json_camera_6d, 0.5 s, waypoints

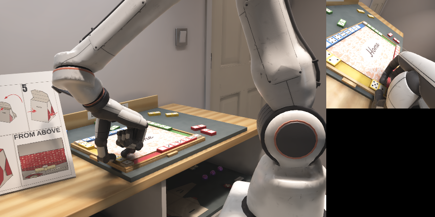R -117 140 865, -2 96 27, 71 -18 68, 9, tips 25 44 155, 25 85 157, 9 64 89, -14 61 80, -31 59 72. Base. Camera 372, -2 -97 -24
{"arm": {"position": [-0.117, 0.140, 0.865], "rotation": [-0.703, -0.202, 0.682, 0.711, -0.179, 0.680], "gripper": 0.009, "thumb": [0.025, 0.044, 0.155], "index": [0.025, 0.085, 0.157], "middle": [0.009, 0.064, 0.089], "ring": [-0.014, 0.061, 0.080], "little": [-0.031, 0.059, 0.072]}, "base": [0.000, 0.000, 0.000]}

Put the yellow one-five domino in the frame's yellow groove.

{"arm": {"position": [-0.116, 0.128, 0.863], "rotation": [-0.702, -0.203, 0.683, 0.712, -0.177, 0.679], "gripper": 0.011, "thumb": [0.025, 0.042, 0.155], "index": [0.025, 0.087, 0.157], "middle": [0.009, 0.064, 0.089], "ring": [-0.014, 0.062, 0.080], "little": [-0.030, 0.059, 0.073]}, "base": [0.000, 0.000, 0.000]}
